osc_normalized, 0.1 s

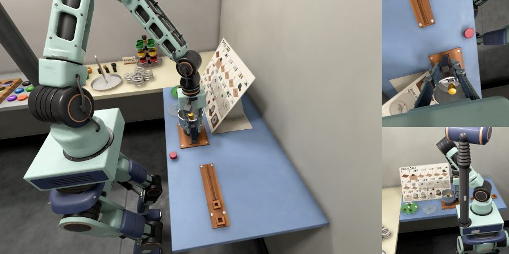R 377 118 900, 1 0 -100, -100 0 -1, 32. Base. Camera 320 -415 1435, 6 71 -70, 99 -14 -5

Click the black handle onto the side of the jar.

[0.000, 0.000, 0.000, 0.000, 0.000, 0.000, 0.47, 0.000, 0.000, 0.000]
